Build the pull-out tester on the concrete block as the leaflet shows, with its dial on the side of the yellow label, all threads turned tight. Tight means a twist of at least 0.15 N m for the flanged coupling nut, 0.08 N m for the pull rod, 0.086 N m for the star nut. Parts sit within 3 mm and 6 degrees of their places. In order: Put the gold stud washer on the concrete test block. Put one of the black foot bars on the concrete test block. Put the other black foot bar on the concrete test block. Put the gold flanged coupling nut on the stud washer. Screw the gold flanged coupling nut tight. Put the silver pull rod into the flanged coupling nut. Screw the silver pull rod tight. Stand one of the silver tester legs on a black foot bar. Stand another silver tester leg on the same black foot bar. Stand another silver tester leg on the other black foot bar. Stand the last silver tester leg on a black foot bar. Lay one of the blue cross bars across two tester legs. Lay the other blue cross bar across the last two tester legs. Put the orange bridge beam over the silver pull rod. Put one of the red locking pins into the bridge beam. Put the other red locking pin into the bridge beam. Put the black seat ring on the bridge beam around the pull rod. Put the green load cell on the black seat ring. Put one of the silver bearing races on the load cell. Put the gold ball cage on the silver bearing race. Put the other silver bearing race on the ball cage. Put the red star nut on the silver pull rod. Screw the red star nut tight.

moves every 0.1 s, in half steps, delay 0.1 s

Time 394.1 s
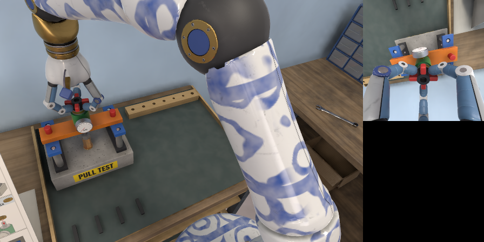C546 R450608357500600500409500542035t500477633i517509633m470517635e514529310

R502500501500580500500t500507496i487494492m513492494
R502500501500552500500
R502498501500540500500i488496493m513493494
R503498499500538500500
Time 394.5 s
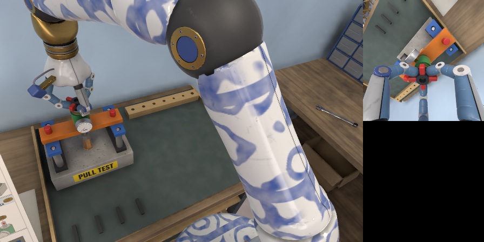C546 R450608357500600500438500578030t500480631i515505632m472516634e513529309

R503498499500536500500i488498493
R503498499500536500500m513492494
R503498499500536500500
R503498499500538500500
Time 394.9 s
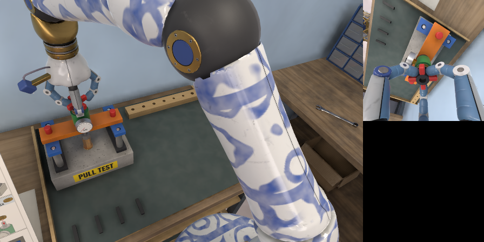C546 R450608357500600500458500591029t500481631i515505632m472517634e512529308

R503498499500538500500
R503498499500536500500i487499493
R503498499500536500500
R503498499500538500500m513492493
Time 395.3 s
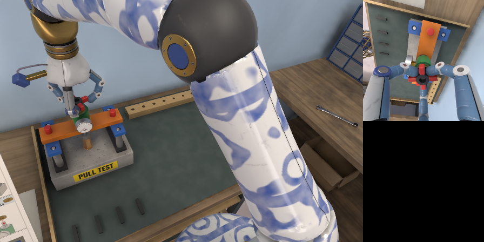C546 R450608358500600500488500599029t500481631i515505632m472517634e511529306

R503498499500538500500t500502499i487500493
R503498499500536500500
R503498499500536500500m512492494
R503498499500538500500
